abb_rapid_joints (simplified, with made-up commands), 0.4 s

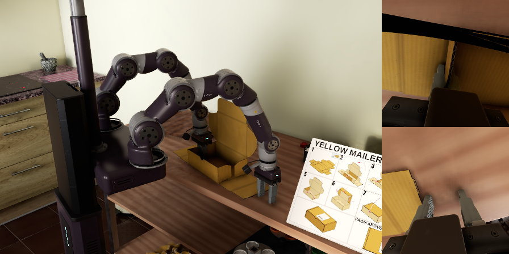R joints 17 47 25 81 0 27 -18, 472 -315 12, 0 0 -100, 2 -100 0, 50. L joints -12 35 40 81 -2 21 15, 459 107 17, 5 0 -100, 1 -100 0, 6. Torso joints 764. Base. Camera -475 -1387 845, 47 80 -36, 85 -52 -3
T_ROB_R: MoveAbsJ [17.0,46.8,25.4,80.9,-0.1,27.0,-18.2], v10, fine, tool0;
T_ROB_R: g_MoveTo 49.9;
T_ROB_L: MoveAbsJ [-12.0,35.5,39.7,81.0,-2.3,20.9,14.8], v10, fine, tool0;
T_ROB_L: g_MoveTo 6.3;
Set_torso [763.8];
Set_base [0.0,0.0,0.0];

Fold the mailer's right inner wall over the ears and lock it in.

T_ROB_R: MoveAbsJ [16.6,46.7,25.7,81.1,0.4,26.9,-18.2], v10, fine, tool0;
T_ROB_L: MoveAbsJ [-11.9,36.2,39.8,80.6,-2.3,20.5,14.7], v10, fine, tool0;
T_ROB_L: g_MoveTo 5.7;
Set_base [0.0,-0.1,0.0];
